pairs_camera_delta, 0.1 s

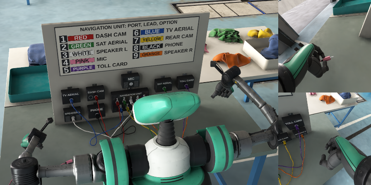R 380 24 1771, -45 73 52, 56 -23 80, 9, tips 18 30 107, 17 65 108, 6 43 74, -10 41 66, -21 39 60. L -512 273 1760, 13 62 77, 87 30 -39, 0, tips 17 -35 106, 19 -57 107, 6 -44 64, -10 -41 57, -22 -42 52. Base. Camera 1272, 3 -82 -57

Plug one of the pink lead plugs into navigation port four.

R: position x=+0 y=+1 z=+0 grip=+1 thumb thumb_x=+0 thumb_y=+0 thumb_z=+0 index index_x=+0 index_y=+0 index_z=+0 middle middle_x=+0 middle_y=+0 middle_z=+0 ring ring_x=+0 ring_y=+0 ring_z=+0 little little_x=+0 little_y=+0 little_z=+0 | L: position x=+21 y=-30 z=-27 rotation rx=-0.6 ry=-1.4 rz=-2.4 grip=-1 thumb thumb_x=+2 thumb_y=-9 thumb_z=-5 index index_x=+1 index_y=+8 index_z=-4 middle middle_x=+0 middle_y=-1 middle_z=-1 ring ring_x=-1 ring_y=-1 ring_z=-1 little little_x=+0 little_y=+0 little_z=-1 | base forward=+0 left=+0 turn_left=+0.0
